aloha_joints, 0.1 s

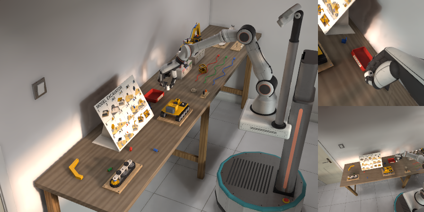R joints 3 22 99 21 31 -53, 720 29 71, 0 -1 -100, 94 33 0, 18, tips 21 45 176, 34 83 178, 9 86 178, -14 60 80, -31 59 73. Torso joints 426. Base. Camera -134 2365 1447, 31 -79 -53, -93 -37 0
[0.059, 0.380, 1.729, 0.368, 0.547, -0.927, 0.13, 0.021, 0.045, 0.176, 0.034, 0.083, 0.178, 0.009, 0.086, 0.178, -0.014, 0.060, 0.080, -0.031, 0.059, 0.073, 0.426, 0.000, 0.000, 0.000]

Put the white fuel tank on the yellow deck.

[0.001, 0.333, 1.753, 0.393, 0.612, -1.021, 0.03, 0.024, 0.064, 0.171, 0.032, 0.073, 0.175, 0.009, 0.078, 0.175, -0.015, 0.062, 0.079, -0.031, 0.059, 0.072, 0.426, 0.000, 0.000, 0.000]
